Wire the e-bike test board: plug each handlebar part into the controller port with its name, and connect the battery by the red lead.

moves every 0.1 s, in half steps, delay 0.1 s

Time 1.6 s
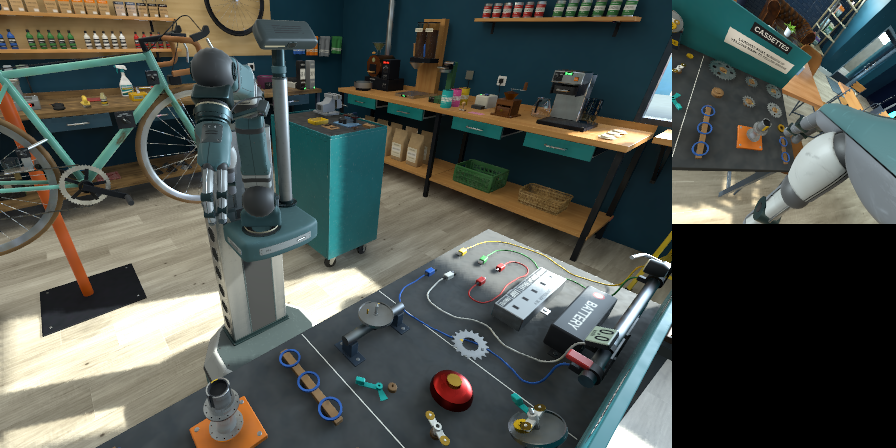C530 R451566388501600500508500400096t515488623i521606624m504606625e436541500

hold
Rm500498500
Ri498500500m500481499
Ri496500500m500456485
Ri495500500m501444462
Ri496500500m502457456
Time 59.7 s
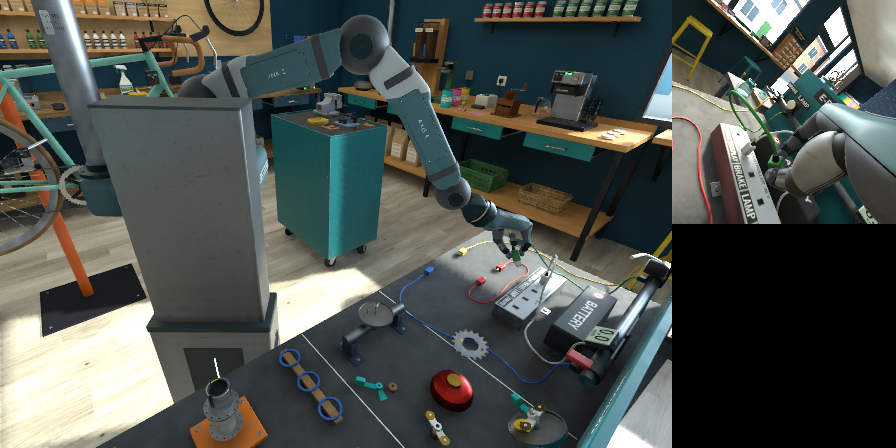C530 R610612421536593496593464491003t516534624i516560625m507545563e511503427

hold
hold
R501500494511508501500 B500500500
R504500488521516502500
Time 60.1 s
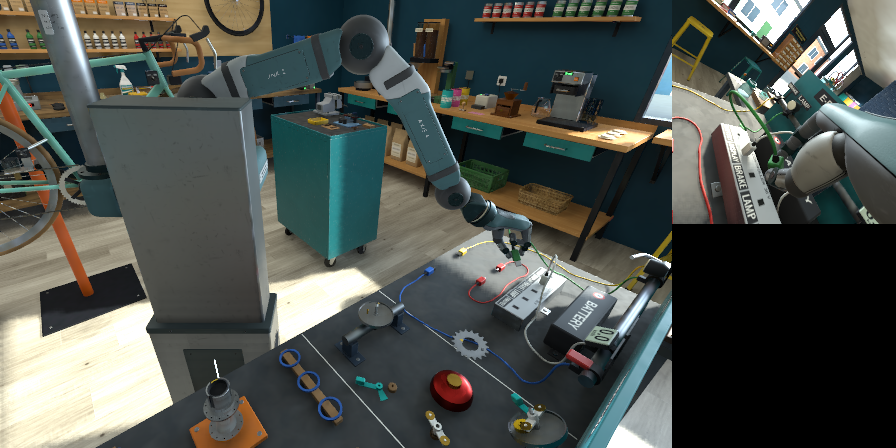C530 R611612421535593498593465489003t516534624i516560625m507545563e511503427

R504500484529520502500
R504500484530522500500
R504500484530524500500
R504500484531524501500
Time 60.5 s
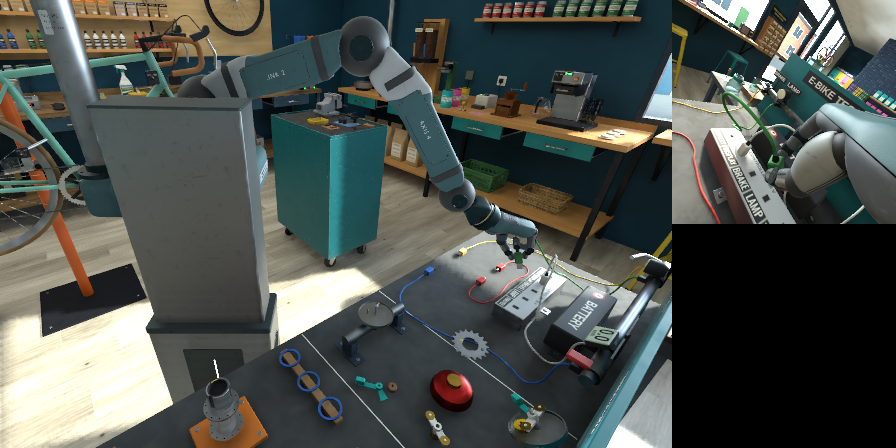C530 R612612418536593512590470467003t516534624i516560625m507545563e511504425

R504500484531524501500
R504500484530524500500
R504500484530524500500
R505502482530524500500
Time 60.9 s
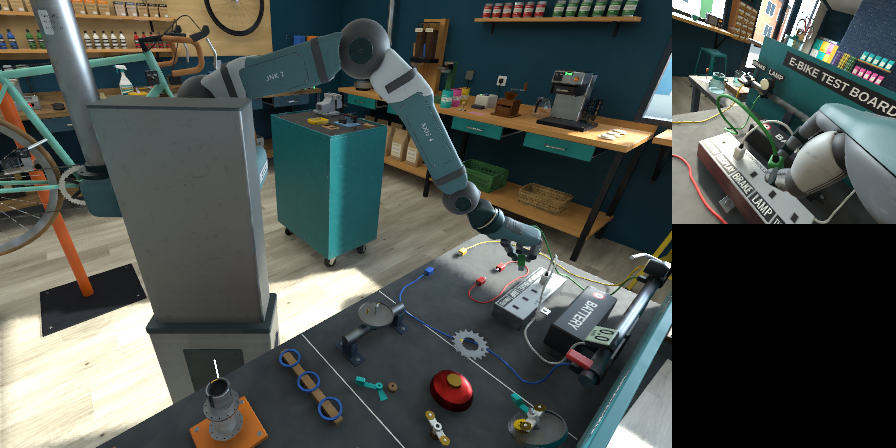C530 R613612416538589525582480447003t516534624i516560625m507545563e511505423

R506508480530526500500
R508516477530526500500
R515530472528526499500t500510497
R519544469526524498500
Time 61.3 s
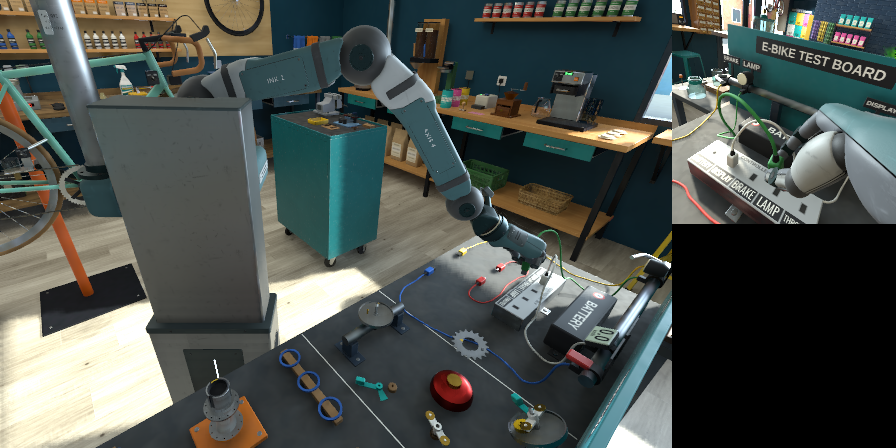C530 R615615412544582536571493430003t516534624i516560625m507545563e512510421

R516552474520520497500
R509550482513512498500
R503542490505506498500
R501532494t501511497i501489497
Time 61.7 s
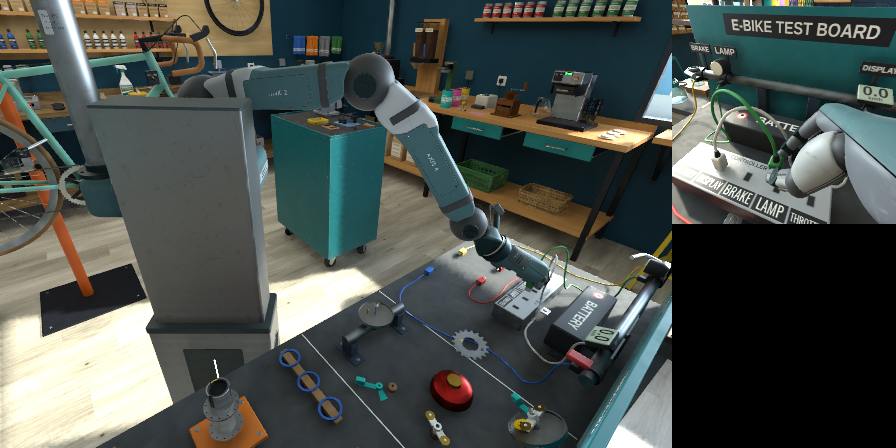C530 R617624409549578540564499423003t515534624i516560625m507545563e514518419

R499520497
hold
hold
hold
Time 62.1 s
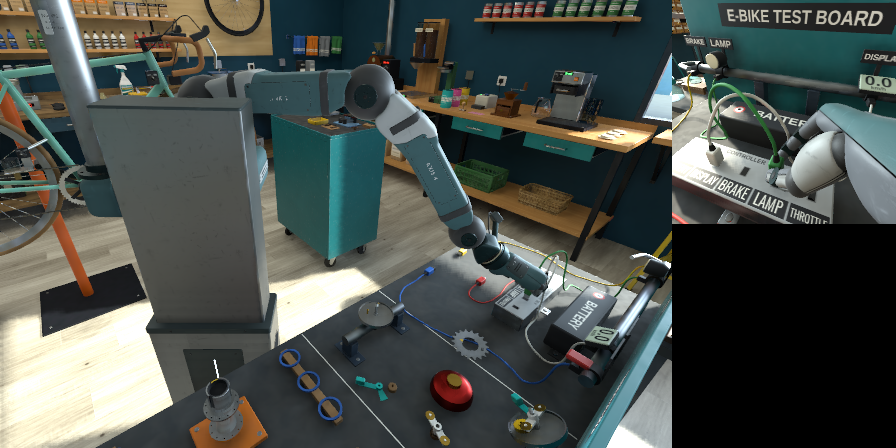C530 R618628408549577540563499423003t515534624i516560625m507545563e515523419

R499500502
R498504504503502499500t501512496i502488496
R498506504
R499508502
R500506500
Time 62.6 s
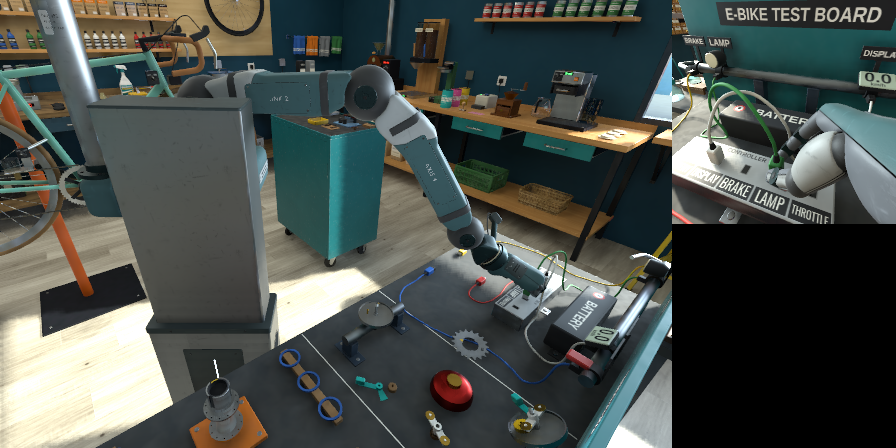C530 R617629409550577540563500422003t515535624i516560625m507545563e515523419

R500504500
R501504498
R502504496
R503504495t501512496i502486495
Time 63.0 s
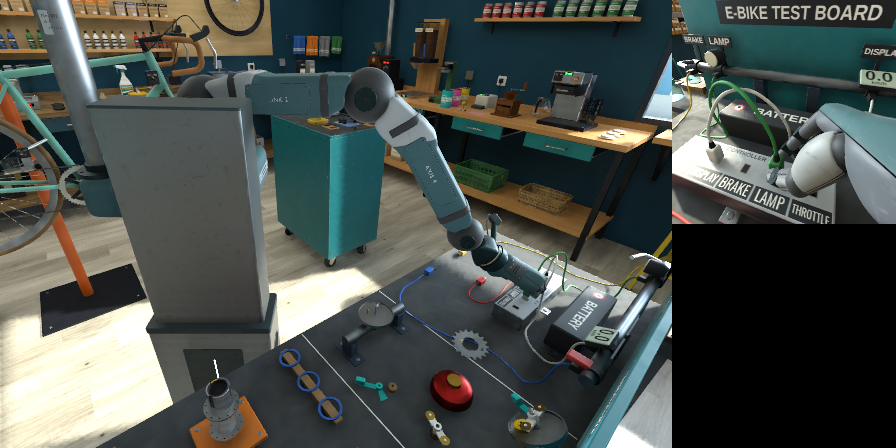C530 R617629408550577540563500422003t515535624i516560625m507545563e515524419

R505504496t502515495i503484494
R504502497t501511497i502488496m500500499
R501504498
R497508501t501513496i502487496
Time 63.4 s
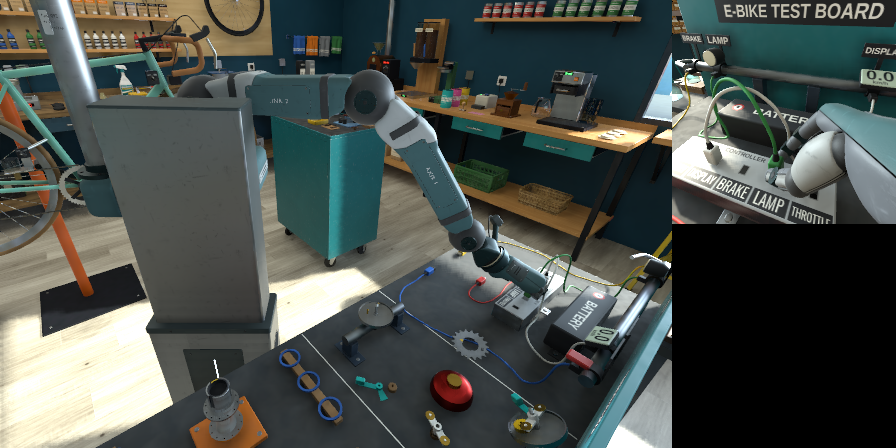C530 R618630408550577540563500422003t516534624i516560625m507545563e515525419

R496512503t501516495i502484495
R495514504t501518493i503482493
R495516504t501520493i503479492
R494518503t501523491i504477490
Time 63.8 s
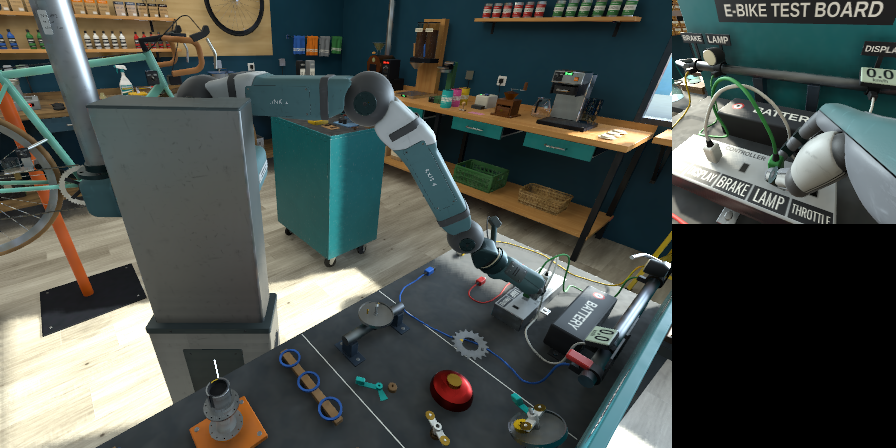C530 R617631408550577540563500422002t516535624i516560625m507545562e515526419

R496516503t502525490i505474489
R496518503
R499518502
R498520504
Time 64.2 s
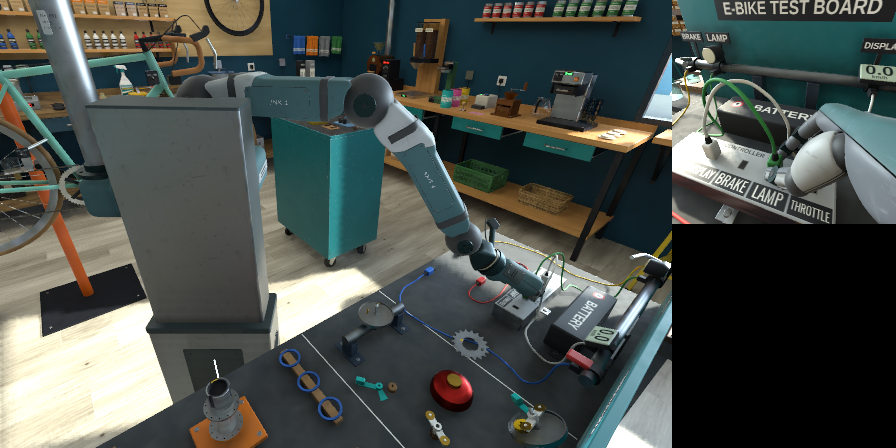C530 R617632408551576540563499422002t517535624i516560625m507545562e515527419

R502502501500500500500
R499500502501500503500
hold
hold
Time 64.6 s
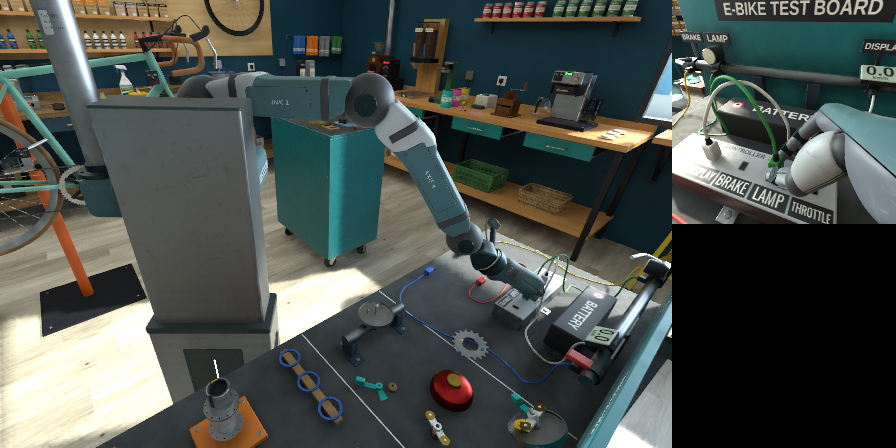C530 R618631408550576540562500422002t516535624i516560625m507545562e515526419

hold
hold
hold
R499502502500500500500t502519493i504480492
Rt500507498i501493498
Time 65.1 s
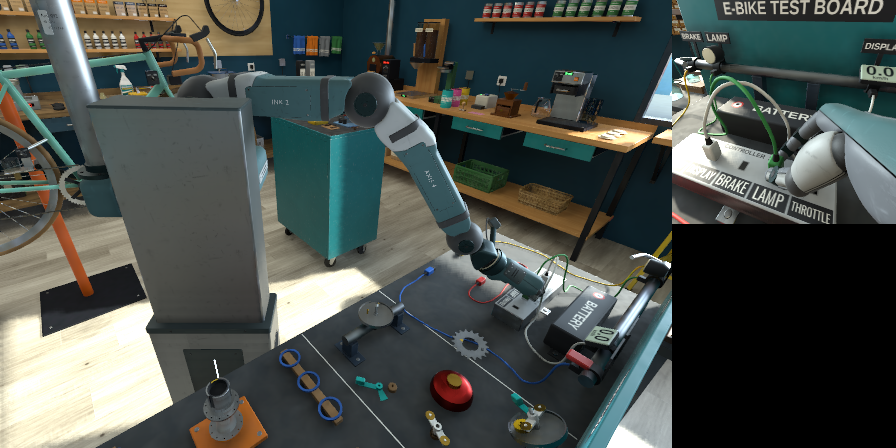C530 R617631408550576540562500422002t516535624i516560625m507545562e515526419

R501500503t500499500i500501500
Rt500497500i499503500
R502498501t500495500i499505500
R500484500t500494500i499505500m500499505
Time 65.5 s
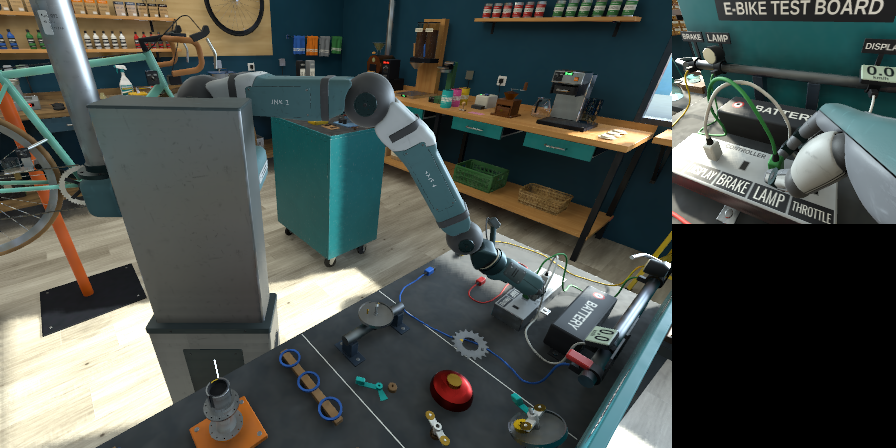C530 R618631408550576540563500422007t516532624i516563626m507545562e515526419

R500470500501500498500t499495500m500499506
R500476500i499501500
R500490500t499499500i500499499m500498505
Rm499498504
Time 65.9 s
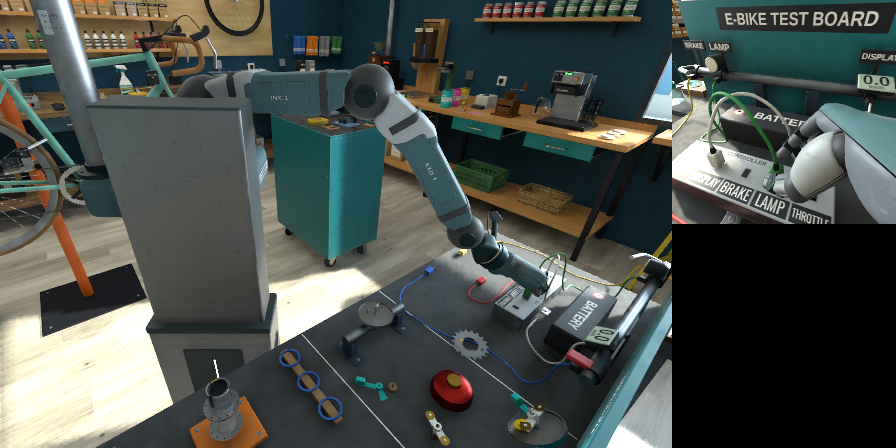C530 R618627408551576540562499422012t515528624i515567626m507543568e515522419

Rm499499504
hold
R500498500m500501502
R503494499502500501500t500505500i500497500m500501503
Rm500501502
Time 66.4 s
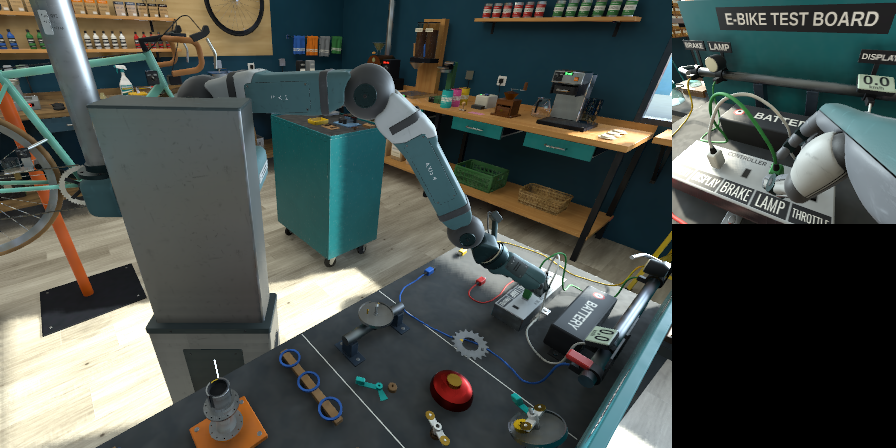C530 R618627408551576540562500422011t515527624i515566625m506542572e515522419

Rt500505500i500497500
R498500499500500500500t500504500i500496500
Rt500504500
Rt500504500i500496500
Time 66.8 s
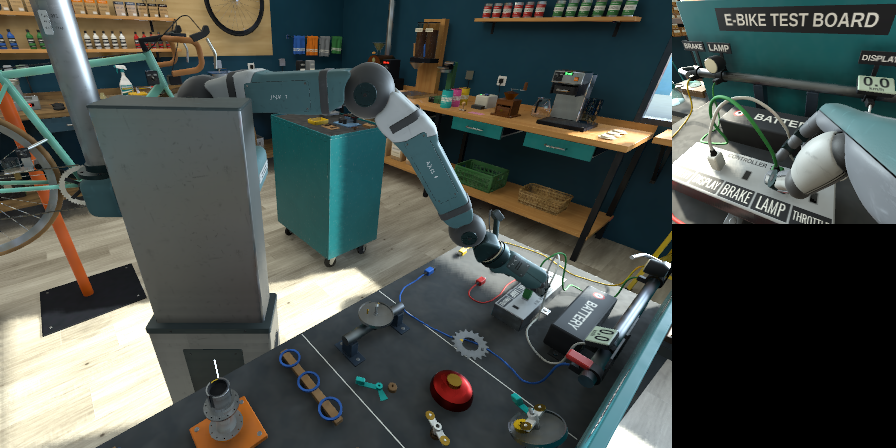C530 R618626408551576540562500422004t515533624i515562625m506543574e515522419

Rt500504500i501496500
Rt500504500i501496500
Rt500504500i501496500
Rt500505500i500496500
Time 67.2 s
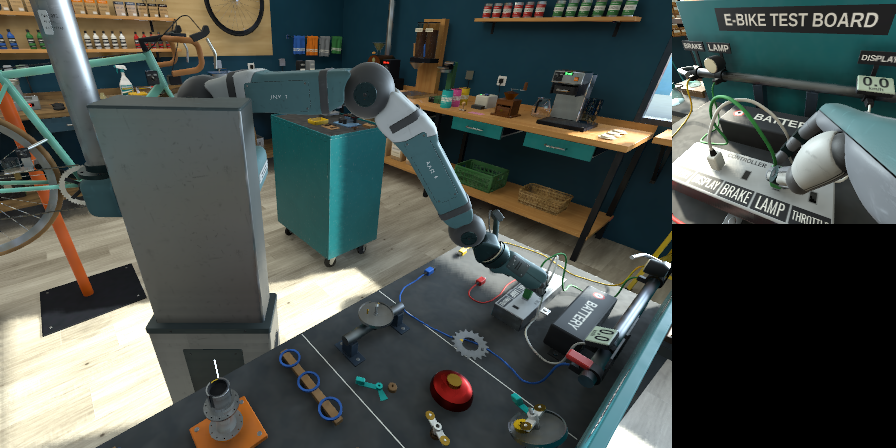C530 R618626408551576540562500422000t515537625i516558625m506543574e515522419

Rt500505499i500496499
Rt501515494i502486494m500500498
Rt503527488i505474488m500500497
Rt503530486i505472486m500500497
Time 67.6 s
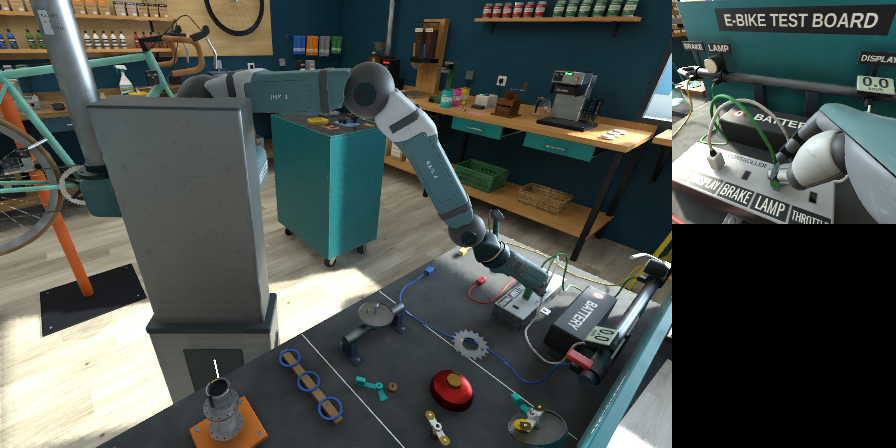C530 R618626408551576540562500422000t515539625i516556625m506543574e515522419

Rm500500497
Rm500500497
Ri505472486m500500497
Rm500500497
hold
Rm500500497
R499506502
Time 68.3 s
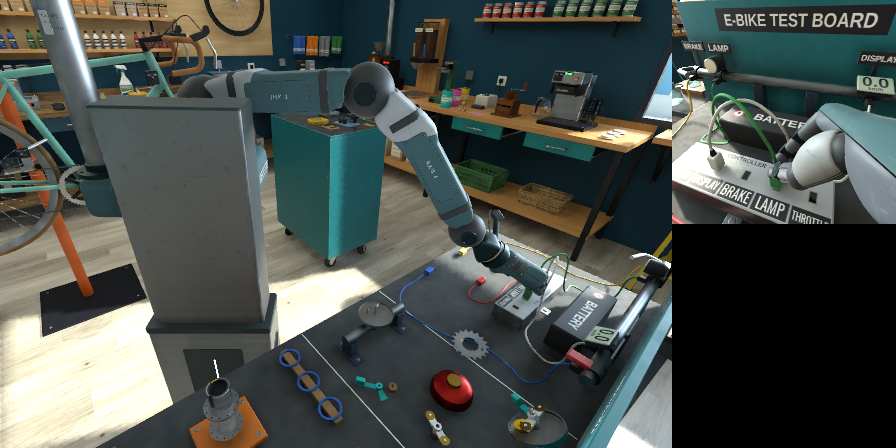C530 R618626408551576540562500422000t515540624i516555625m506544567e515522419

R496512503
R495518504m500501497
R494524503
R492530502
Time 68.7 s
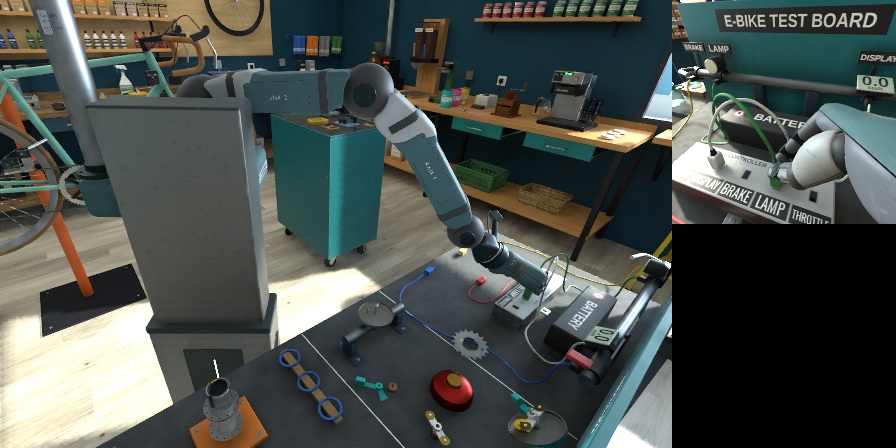C530 R618627408552575540562499422000t516540624i516555625m506544564e515523419

R492536502
R492538502
R493534505
R493536505
